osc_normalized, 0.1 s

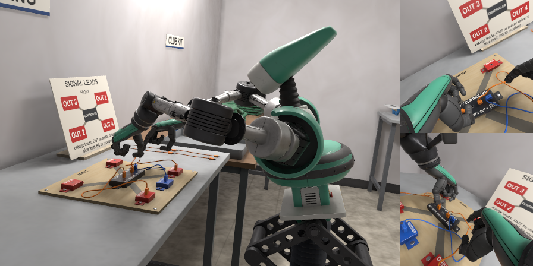R 518 19 84, 7 40 -91, 90 38 23, 20, tips 18 34 106, 15 95 126, 6 43 74, -10 41 66, -22 39 60. L 563 153 81, -5 -22 -97, -100 -2 5, 12, tips 17 -28 107, 17 -66 108, 6 -43 74, -10 -40 66, -21 -39 60. Base. Camera 45 1324 419, 24 -95 -19, -96 -26 8

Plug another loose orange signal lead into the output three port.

[0.010, -0.081, 0.000, -0.009, 0.023, -0.110, 0.55, 0.000, 0.000, 0.000, 0.001, -0.026, -0.044, 0.000, 0.000, 0.000, 0.000, 0.000, 0.000, 0.000, 0.000, 0.000, -0.012, -0.021, 0.044, -0.028, 0.064, 0.083, 0.76, 0.000, 0.000, 0.000, 0.000, 0.000, 0.000, 0.000, 0.000, 0.000, 0.000, 0.000, 0.000, 0.000, 0.000, 0.000, 0.000, 0.000, 0.000]
